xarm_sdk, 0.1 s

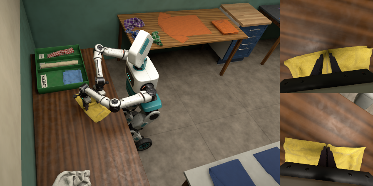R 423 -1 15, 10 3 -99, -31 95 0, 3. L 541 40 14, 0 0 -100, 32 -95 0, 26. Base. Camera 690 1252 1606, -32 -59 -74, -93 34 12
right.set_servo_cartesian([423.2, -1.5, 14.5, -179.9, 6.0, -161.9])
right.set_gripper_position(18)
left.set_servo_cartesian([540.9, 40.1, 13.8, -179.9, -0.3, 18.8])
left.set_gripper_position(173)
base.move(0.0, 0.0, 0.0)

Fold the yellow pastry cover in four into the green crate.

right.set_servo_cartesian([422.8, -2.0, 10.5, -179.8, 5.8, -161.9])
right.set_gripper_position(27)
left.set_servo_cartesian([540.9, 40.1, 11.8, -179.9, -0.3, 18.8])
left.set_gripper_position(140)
